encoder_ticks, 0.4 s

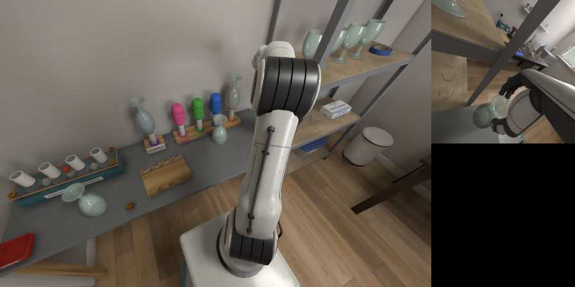R joints 36 22 89 -66 90 80, 445 -455 231, -1 -1 -100, -64 -76 2, 68, tips 22 21 176, 34 109 178, 9 111 178, -14 60 80, -31 59 72. Torso joints 460. Base. Camera 11 121 763, 58 -28 -76, -44 -90 0
2461,2299,3065,1299,3070,2959,68,22,21,176,34,109,178,9,111,178,-14,60,80,-31,59,72,460,0,0,2048

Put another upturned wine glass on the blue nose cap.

2433,2203,3122,1297,3074,2893,52,23,46,172,33,97,176,9,98,175,-14,60,79,-30,59,72,461,0,0,2048
